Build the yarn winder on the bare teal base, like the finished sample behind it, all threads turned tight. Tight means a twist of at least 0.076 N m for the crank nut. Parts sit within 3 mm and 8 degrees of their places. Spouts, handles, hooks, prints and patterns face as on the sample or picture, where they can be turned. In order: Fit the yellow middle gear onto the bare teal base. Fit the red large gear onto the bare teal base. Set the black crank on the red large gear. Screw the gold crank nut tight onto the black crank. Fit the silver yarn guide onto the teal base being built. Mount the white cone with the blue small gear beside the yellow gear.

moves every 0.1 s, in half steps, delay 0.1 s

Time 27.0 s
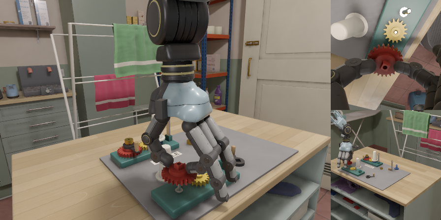C515 R505558341502600499584498446029t500471658i530594676m500524661r470595676e541400277

R500510502
R500510500
R500510500
R502510500
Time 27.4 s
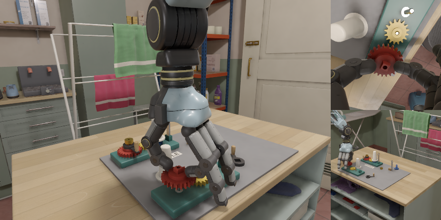C515 R504560341502600499584498447029t500471658i530594676m500524661r470595676e540401278

R500512500
R500512500
R500510500
R500508500
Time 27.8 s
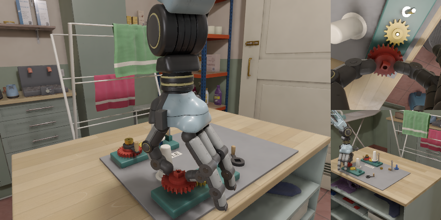C515 R504563341502600499585498447029t500471658i530594676m500524661r470595676e539403279

R500510500
R500510500
R500510500
R500510500
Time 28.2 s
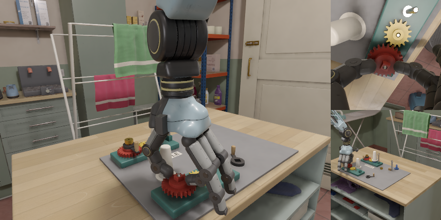C515 R504565341502600499584498447029t500471658i530594676m500524661r470595676e538404280

R502510500
R502508500
hold
hold
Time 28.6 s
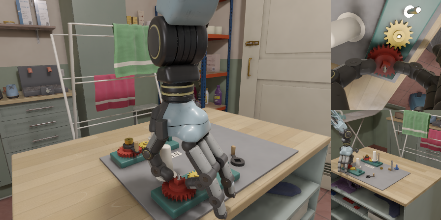C515 R505567341502600499584498446029t500471658i530594676m500524660r470595676e538405280

Rt500505498m500491496
R500500500t500502499m500497499
R500498500t500499500m500501500
hold
Rt500498500m500502500
Rt500497500i500510495m500504500r500510495
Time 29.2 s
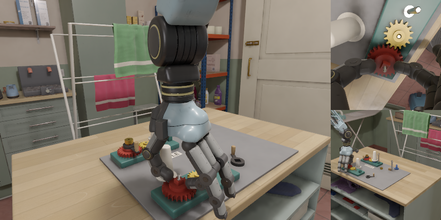C515 R505566341502600499584498447030t500471658i530594676m500524660r470595676e538405280

R500494500t500494500i500516491m500507500r500517491
R500486500t500492502i500522488m500509500r500517490
R500466500t500494501i500516490r500515490
R506448503i500512492r500512491
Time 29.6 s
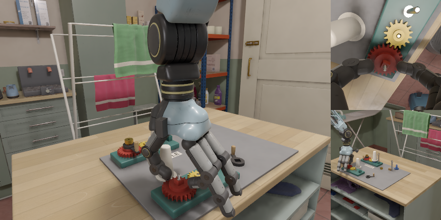C515 R505565341502600499585498447041t500466658i530609668m500530661r470609669e538404280

R519432518500498500500i500507494m500502500r500511491
R541432534500494500500i500509492
R565454554500488500500i500505496r500504496
R584482566500484500500i500503497r500502498
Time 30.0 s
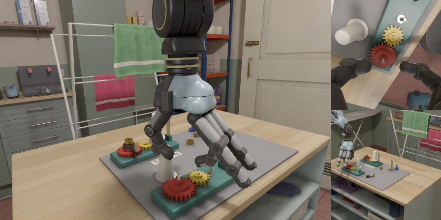C515 R508553344501600500585499448049t500463659i530621660m500535661r470622659e545396278

R590504575500484500500i500502498
R590514575500484500500
R591520573500484500500
R591526573500484500500
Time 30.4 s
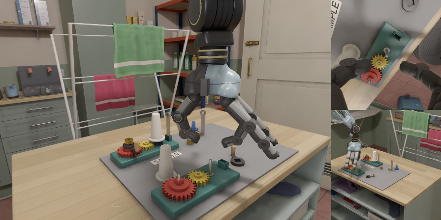C515 R525552359501600500591499458049t500462659i530624657m500535661r470624657e552393291

R585532570500486500500
R578536565502488500500
R555544544502490500500
R534546526
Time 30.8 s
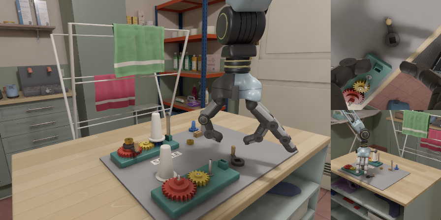C515 R542558373500600500595499468049t500462659i530624657m500535661r470624657e557395307

R512532510500498500500
R504512503
hold
hold
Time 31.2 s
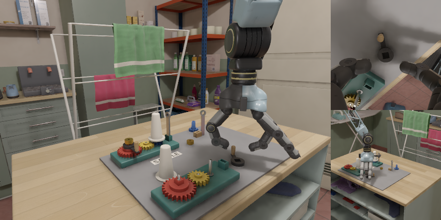C515 R547565376500600500596500471049t500462659i530624657m500535661r470624657e558398315

hold
R500514502t500504499m500497500
R500528500t500505499m500495500
R500540500
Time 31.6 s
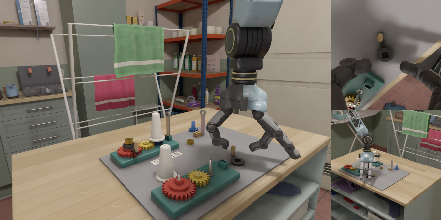C515 R547565376500600500596500470048t500463659i530624657m500535661r470624657e558398315

R502542500m500496499
R500534500t500503499m500494499
R500524500t500506500
Rm500495500
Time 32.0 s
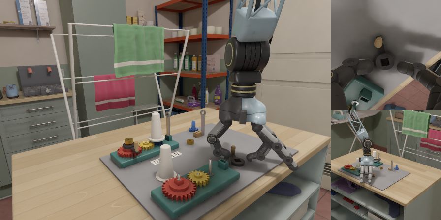C515 R547573376500600500596500470038t500467658i530624657m500529660r470624657e556403319

Rm500495500
Rt500499499m500500501
Rt500500498i500498501m500497498r500499501
Rt500501498i500494505m500496497r500495505
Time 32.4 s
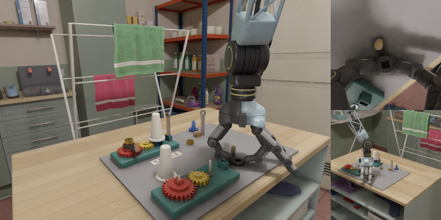C515 R547574376500600500596500470031t500471658i530624657m500525661r470624657e556404320

Rt500503499i500493506m500494498r500493506
Ri500494505m500496499r500492506
R500498500t500504499i500492506m500496499r500495504
Ri500492506m500494499r500493505
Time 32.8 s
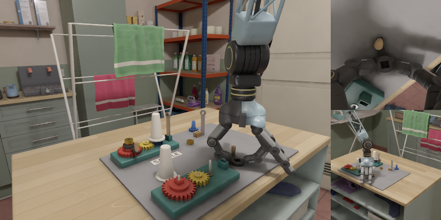C515 R547574376500600500596500470029t500471657i530618663m500523659r470617663e556404320

Rt500505498i500492505m500493498r500492505
Rt500506498i500492505m500492497r500493505
Ri500492505m500491497r500492505
Rt500507497i500492505m500490496r500492505
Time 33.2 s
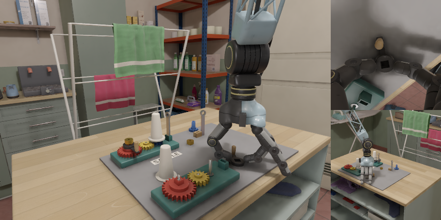C515 R547574376500600500596500470029t500471658i530610668m500523660r470609669e555404320

hold
Ri500492505r500494503
R500498500
R500494500i500492505r500496502
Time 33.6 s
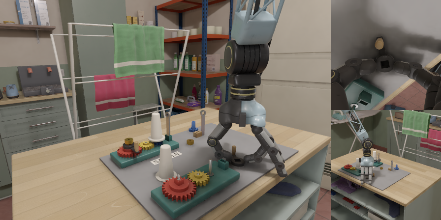C515 R547574376501600500595499470028t500471658i530608669m500523660r470602673e555404319

R498478500500498502500i500492505r500496502
R496456499500494502500
R491440494500480502500
R484436485500458500500r500498501
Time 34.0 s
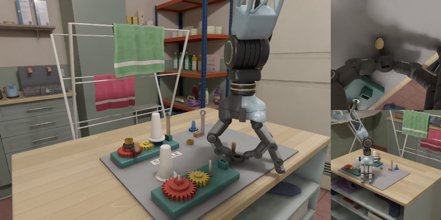C515 R547570376500600500596500472028t500471658i530601674m500523660r470597676e556401317

R477446482500440500500
R473458479500432500500e533464486
R472470477500430500500
R472476477500430500500
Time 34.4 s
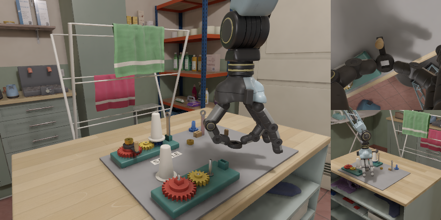C515 R542559373500600500600500508028t500471658i530600675m500523660r470595676e562393312

R470480476500430500500
R472482477498428500500
R471482479498428500500
R472484477500430500500
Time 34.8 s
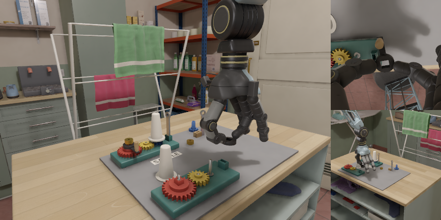C515 R537554368500600500583500555028t500471658i530600675m500523660r470595676e567389311

R472486477500430500500
R472486477500430500500
R471484479498430500500
R471486479498430502500
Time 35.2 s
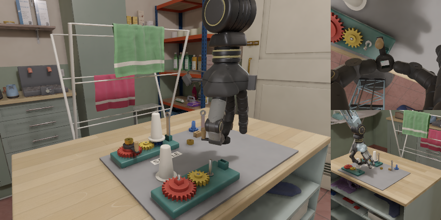C515 R531551363500600500546500589028t500471658i530600675m500523660r470595676e570386311

R471488479500430502500
R472490477500430500500
R472488477500428500500
R470488476500428500500
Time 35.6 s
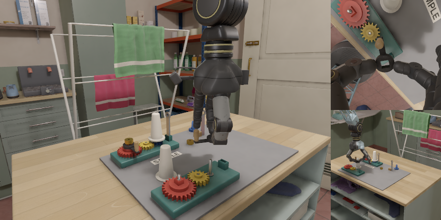C515 R525549359500600500498500600028t500471658i530600675m500523660r470595676e573385312

R472490477500430500500
R472490477498430500500
R472492477498430500500e515502519
R471492479500430500500e515502519
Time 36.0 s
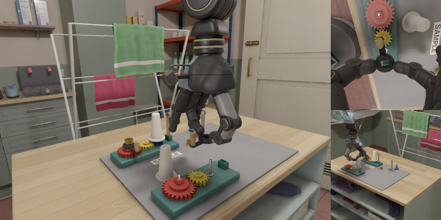C515 R519547354500600500449500586028t500471658i530600675m500523660r470595676e575384313

R472494477500428500500e511502518
R472494477500428500500e507504516
R471496479498430500500
R471498479498430500500
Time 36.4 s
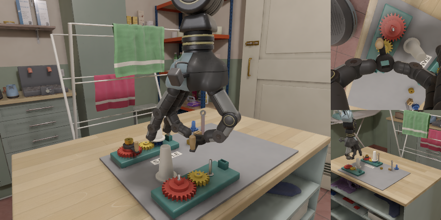C515 R513545349500600500414500550028t500471658i530600675m500523660r470595676e577385317

R471500479500430500500
R472506477500430502500
R472516477500430502500
R475534479500434500500
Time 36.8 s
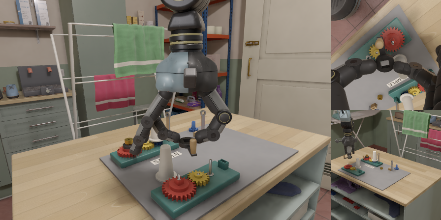C515 R508545345501600500400501503028t500471658i530600675m500523660r470595676e578387320

R480550484500448500500
R488562490500472500500
R494552497500490500500
R500528500
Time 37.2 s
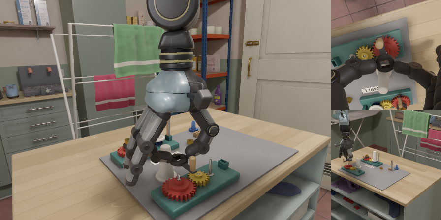C515 R504554341501600500406501467028t500471658i530600675m500523660r470595676e573394326

hold
hold
hold
R500500500500498500500
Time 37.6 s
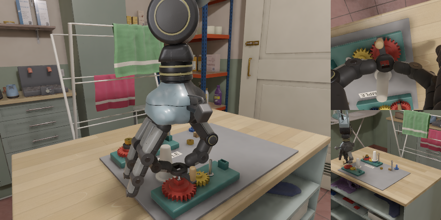C515 R504558341501600500406501466028t500471658i530600675m500523660r470595676e571396327

R500500498498494502500
R501502496496492501500
R502506498496494501500
R500510498
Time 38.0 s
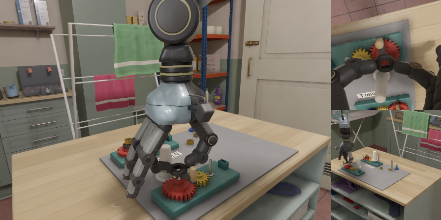C515 R504558341500600498407500463028t500471658i530600675m500523660r470595676e572396328

R500512498
R500512500
R500512500
R500510500
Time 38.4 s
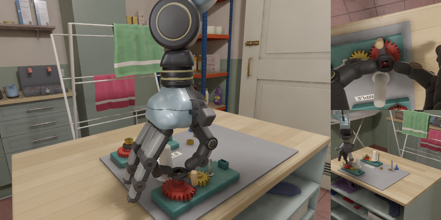C515 R504560341500600497408499462028t500471658i530600675m500523660r470595676e571398329

R500510500
R500510500
R500512500
R500512500
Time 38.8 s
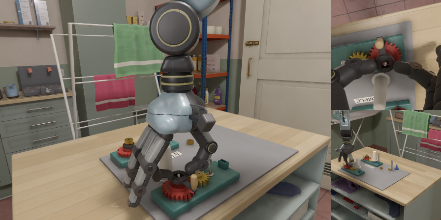C515 R504562341500600497408499462028t500471658i530600675m500523660r470595676e570399330

R500510500
hold
R500502500
hold
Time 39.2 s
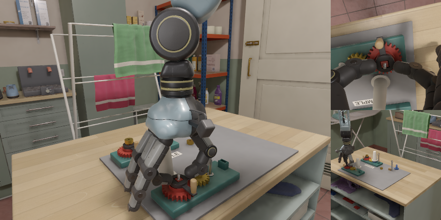C515 R503564341500600497408499462028t500471658i530600675m500523660r470595676e569400330

hold
R500500500t500506498m500493498
R500498500t500502499m500497499
Rt500499500m500501500
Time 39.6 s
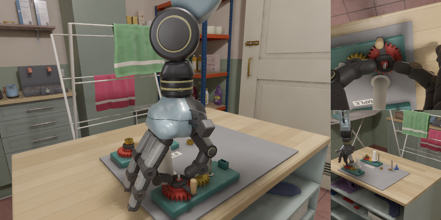C515 R503564341500600497408499462028t500472658i530600675m500523660r470595676e569400330

R502498500
Rt500498500m500501500
R500498500t500497500i500506497m500504500r500507497
R500494500t500494500i500514491m500507500r500517491
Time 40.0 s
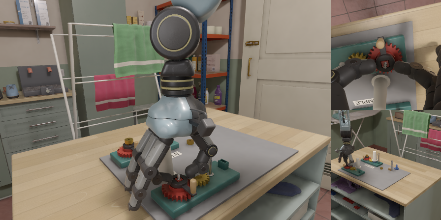C515 R504564341500600497408499462030t500470658i530600675m500524660r470595676e569400330

R500486500t500494500i500517488m500508500r500521487
R502468502500498500500t500496500i500514489r500517488
R503450509500494500500i500512490r500510492
R506444536502476500500i500508493
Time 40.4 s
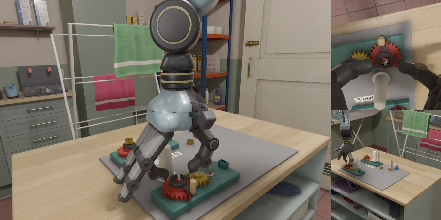C515 R504560341500600497408499461043t500465658i530617663m500532660r470614666e571398330

R513450565502456500500i500506496
R518468591500442500500r500505496
R523482600500436500500r500505496
R522494602500434500500r500505496
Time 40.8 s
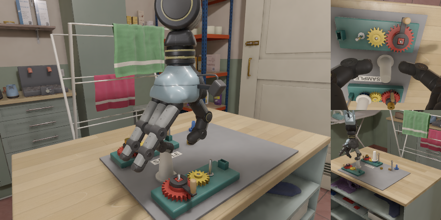C515 R506551355500600498425499434044t500465658i530625657m500533660r470618663e581395335

R522498602502432500500r500505495
R522502604502432500500e551542568
R522506604502432500500r500504496e549546568
R522510602502434500500e547550565
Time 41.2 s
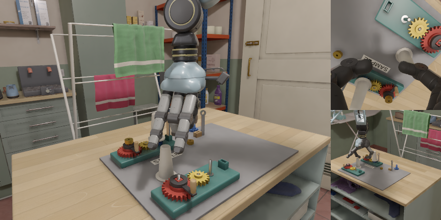C515 R511550375501600499464499407045t500465658i530624657m500533660r470620661e591402349

R522512602502434500500r500505496
R522516602502432500500r500505496
R521524599502434500500
R519542589502442500500r500501499
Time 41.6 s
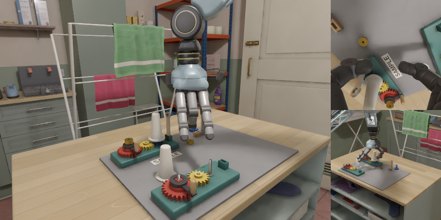C515 R515553396501600500511500401045t500465658i530624657m500533660r470624658e601413362

R515558574502452500500r500501499
R508564544502470502500
R503560519500486502500
R500536502
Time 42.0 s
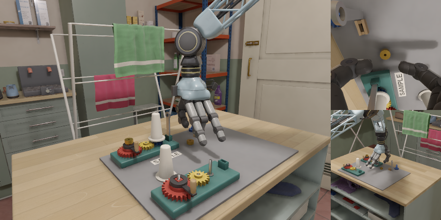C515 R518565409500600499539499408045t500465658i530624657m500533660r470623658e605427371

R498514498502500500500
hold
hold
hold
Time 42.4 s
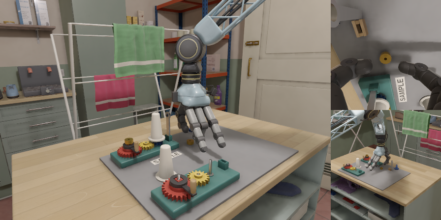C515 R518568409500600500540500408045t500465658i530624657m500533660r470623658e604430372

R500510500t500502500m500496500
R500520498t500503500m500495500
R498530498t500504500m500495500
R498530498t500506500m500495500
